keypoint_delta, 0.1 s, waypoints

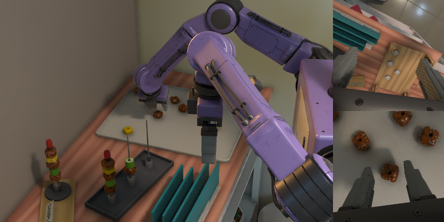R -58 1031 1571, 11 84 53, 98 0 -20, 48. L 73 687 903, 0 100 0, -11 0 -99, 94. Base. Camera 1089, -1 56 83, 100 3 0

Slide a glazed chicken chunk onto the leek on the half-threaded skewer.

R500530507 L500499499 B500500500
